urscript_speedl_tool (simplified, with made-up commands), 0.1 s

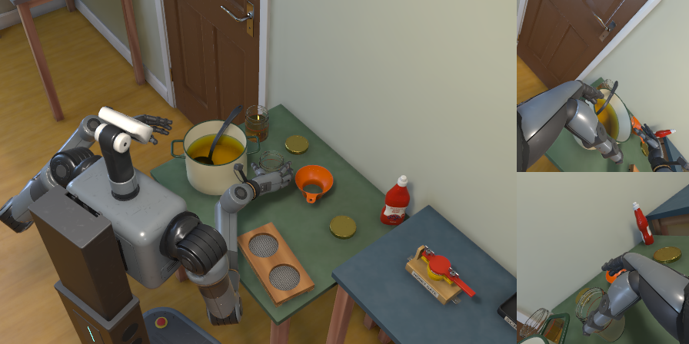R 60 1494 1336, 5 36 93, 100 1 -6, 96, tips 17 -13 122, 29 106 123, 6 107 125, -18 107 121. L -303 1402 1398, 92 23 -32, -26 -27 -93, 96, tips 17 13 122, 29 -106 124, 6 -107 125, -18 -107 121. Base. Camera 1644, 1 75 66, 100 -1 0

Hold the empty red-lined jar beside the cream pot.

right: speedl(in_tool([0.000, 0.000, 0.000, 0.00, 0.00, 0.00]), a=5)
right: rq_move(0)
right: set_thumb([0.000, 0.000, 0.000])
right: set_index([0.000, 0.000, 0.000])
right: set_middle([0.000, 0.000, 0.000])
right: set_ring([0.000, 0.000, 0.000])
left: speedl(in_tool([0.000, 0.000, 0.000, 0.00, 0.00, 0.00]), a=5)
left: rq_move(0)
left: set_thumb([0.000, 0.000, 0.000])
left: set_index([0.000, 0.000, 0.000])
left: set_middle([0.000, 0.000, 0.000])
left: set_ring([0.000, 0.000, 0.000])
set_base([0.000, 0.000, 0.00])
